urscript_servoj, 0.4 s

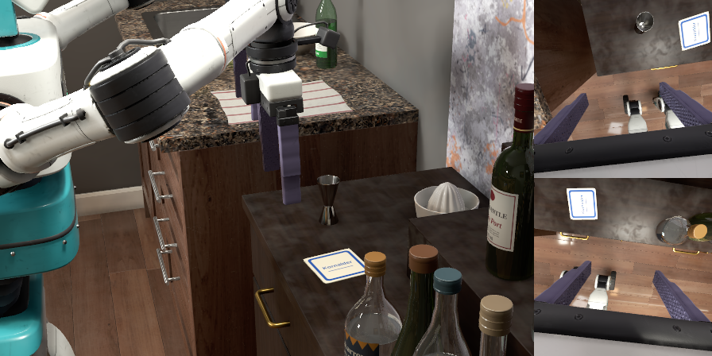R joints 126 48 -107 103 -66 95 -127, 435 -236 254, 3 -1 -100, -1 -100 1, 111. L joints 108 35 -88 90 -75 102 -122, 478 164 237, 0 0 -100, 0 -100 0, 128. Torso joints 363. Camera 171 -1310 745, 20 89 -41, 97 -24 -4
servoj([2.2057, 0.8411, -1.8600, 1.7952, -1.1546, 1.6572, -2.2180]) # right
rq_move(33) # right
servoj([1.8801, 0.6022, -1.5358, 1.5725, -1.3113, 1.7772, -2.1380]) # left
rq_move(0) # left
set_torso([0.363])

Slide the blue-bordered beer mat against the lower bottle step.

servoj([2.1089, 0.6699, -1.9053, 1.8168, -1.3525, 1.4180, -2.0000]) # right
rq_move(159) # right
servoj([1.8801, 0.6030, -1.5357, 1.5731, -1.3111, 1.7769, -2.1382]) # left
